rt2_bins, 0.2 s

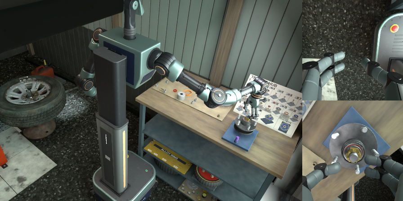R 437 -667 1017, -1 1 -100, -68 -73 0, 39, tips 0 -29 129, 12 27 131, -12 27 131. L 105 330 594, -2 12 -99, -8 -99 -12, 30, tips 0 24 145, 12 -23 147, -12 -23 147. Base. Camera -915 -857 2028, 64 45 -62, 61 -79 6

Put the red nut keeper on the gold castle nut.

0 135 151 135 128 128 134 170 128 128 128 128 128 128 128 128 128 128 128 128 128 128 128 195 128 128 128 128 128 128 128 128 128 128 128 128
